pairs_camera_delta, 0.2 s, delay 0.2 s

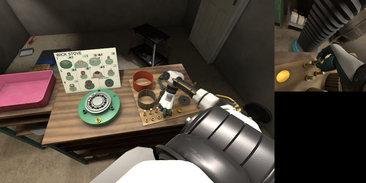R 184 128 797, -2 65 76, -43 67 -60, 8, tips 15 35 124, 24 59 125, 6 59 125, -10 41 66, -21 39 59. Base. Head -39 52. Camera 775, 0 -62 -79

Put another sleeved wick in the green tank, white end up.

position x=+0 y=+0 z=+0 grip=-8 thumb thumb_x=+0 thumb_y=+5 thumb_z=+0 index index_x=-1 index_y=-6 index_z=+0 middle middle_x=+0 middle_y=-7 middle_z=+0 ring ring_x=+0 ring_y=+0 ring_z=+0 little little_x=+0 little_y=+0 little_z=+0 | base forward=+0 left=+0 turn_left=+0.0 | head pan=+0.1 tilt=+0.0
